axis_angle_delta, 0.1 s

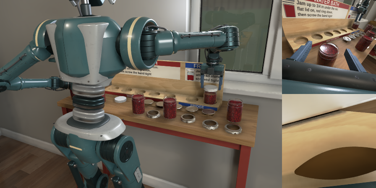R 528 -365 114, -1 1 -100, -1 -100 -1, 81. L 324 278 119, 69 -70 -18, -71 -70 -1, 88. Base. Camera -656 -590 531, 82 45 -36, 47 -88 -5

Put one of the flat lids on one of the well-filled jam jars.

right position: -0.1 0.0 0.3; rotation: -0.05 0.00 1.00 0.2
left position: 0.0 0.0 0.0
